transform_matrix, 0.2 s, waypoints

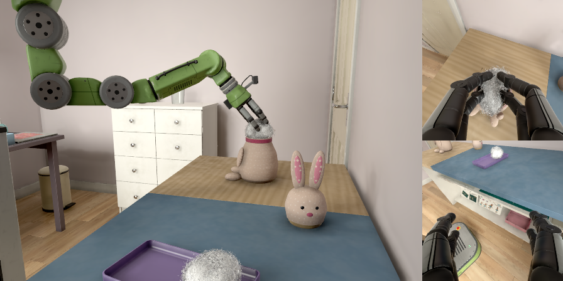R 303 -356 82, 51 64 -58, 76 -65 -5, 126, tips 18 -74 147, 18 74 147, -18 74 147, -18 -74 147. L 535 642 194, 52 37 -77, 58 -82 0, 6, tips 18 14 146, 18 -7 147, -18 -13 148, -18 13 148. Base. Camera 928 -317 334, -51 84 -19, 85 52 -1
right matrix: 0.406 0.758 0.511 0.303 0.412 -0.651 0.638 -0.356 0.816 -0.049 -0.576 0.082; gripper: 0.126; thumb: 0.018 -0.074 0.147; index: 0.018 0.074 0.147; middle: -0.018 0.074 0.147; ring: -0.018 -0.074 0.147
left matrix: 0.625 0.578 0.525 0.535 0.446 -0.816 0.368 0.642 0.640 0.004 -0.768 0.194; gripper: 0.006; thumb: 0.018 0.014 0.146; index: 0.018 -0.007 0.147; middle: -0.018 -0.013 0.148; ring: -0.018 0.013 0.148
base: 0.000 0.000 0.000

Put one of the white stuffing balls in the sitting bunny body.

right matrix: 0.406 0.758 0.511 0.303 0.411 -0.651 0.638 -0.357 0.816 -0.049 -0.576 0.081
left matrix: 0.624 0.579 0.525 0.535 0.445 -0.815 0.371 0.641 0.643 0.002 -0.766 0.177; gripper: 0.021; thumb: 0.018 0.024 0.148; index: 0.018 -0.018 0.149; middle: -0.018 -0.019 0.149; ring: -0.018 0.020 0.149
